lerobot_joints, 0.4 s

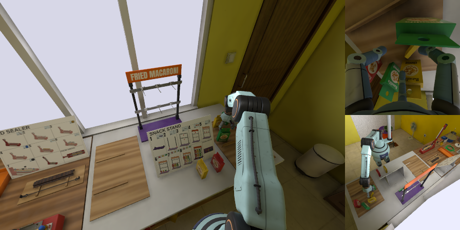R joints 36 61 60 -7 49 -72, 528 -438 881, 2 -18 -98, 76 64 -11, 78, tips 0 -47 147, 41 23 147, -41 23 146. Torso joints 318. Base. Camera 48 180 1578, 70 -26 -66, -35 -94 0
{"j1.pos": 36.2, "j2.pos": 61.1, "j3.pos": 60.0, "j4.pos": -7.3, "j5.pos": 48.6, "j6.pos": -71.7, "grip.pos": 55, "thumb_x.pos": 0.0, "thumb_y.pos": -47.0, "thumb_z.pos": 146.6, "index_x.pos": 40.6, "index_y.pos": 23.4, "index_z.pos": 146.5, "middle_x.pos": -41.0, "middle_y.pos": 22.9, "middle_z.pos": 146.3, "t1.pos": 317.7, "forward.pos": 0.0, "left.pos": 0.0, "turn_left.pos": 0.0}

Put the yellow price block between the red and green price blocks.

{"j1.pos": 36.3, "j2.pos": 61.6, "j3.pos": 59.6, "j4.pos": -6.8, "j5.pos": 48.7, "j6.pos": -71.5, "grip.pos": 55, "thumb_x.pos": 0.0, "thumb_y.pos": -46.8, "thumb_z.pos": 146.6, "index_x.pos": 40.7, "index_y.pos": 23.5, "index_z.pos": 146.4, "middle_x.pos": -41.0, "middle_y.pos": 23.0, "middle_z.pos": 146.3, "t1.pos": 317.7, "forward.pos": -0.1, "left.pos": 0.0, "turn_left.pos": 0.0}
